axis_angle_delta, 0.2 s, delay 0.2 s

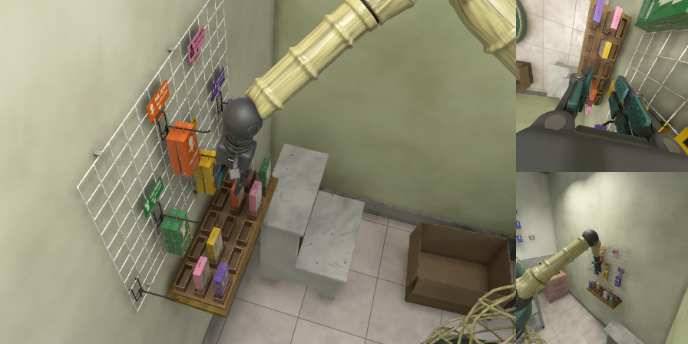R 873 -236 345, 17 -4 -99, 96 -23 17, 38. Base. Camera 740 496 1301, 5 -62 -78, -100 -8 0

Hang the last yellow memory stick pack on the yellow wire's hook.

position: 0.2 3.7 -10.2; rotation: -0.30 -0.95 0.01 3.4
base: 0.0 0.0 0.0
